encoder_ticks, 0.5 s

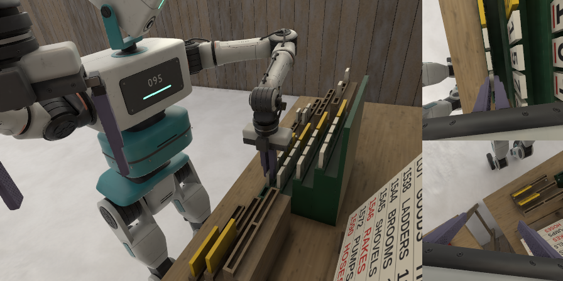R joints 148 56 -114 90 -59 114 -115, 390 -352 401, 0 0 -100, 52 86 0, 128. L joints 93 37 -103 113 87 -85 -6, 396 158 64, -2 11 -99, 99 14 0, 9. Torso joints 347. Base. Camera 740 -436 612, -59 62 -52, 77 63 -13
3728,2687,746,3073,1380,3350,741,128,3109,2465,873,3330,3044,1084,1980,9,347,0,0,2048

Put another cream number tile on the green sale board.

3728,2687,746,3073,1380,3350,741,128,3109,2465,873,3331,3043,1084,1981,24,347,0,0,2048
